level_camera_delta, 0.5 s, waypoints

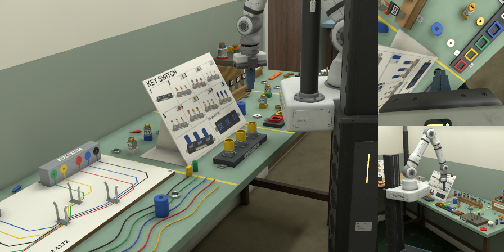R 194 532 1799, 0 100 0, 98 0 20, 1. Base. Camera 683, -2 35 94, 100 6 0

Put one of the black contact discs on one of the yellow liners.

R495530355500571500499 B499500501
